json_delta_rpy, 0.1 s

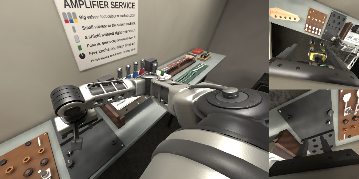R 399 -97 124, 30 -3 -95, 22 98 4, 40. L 373 155 578, 0 0 -100, 0 -100 0, 110. Base. Head -48 38. Camera 98 -64 497, 53 -59 -61, -74 -67 0

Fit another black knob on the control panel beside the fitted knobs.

{"right": {"position": {"x": -2.8, "y": 19.5, "z": -13.3}, "rotation": {"roll": 0.3, "pitch": 3.0, "yaw": -0.3}}}
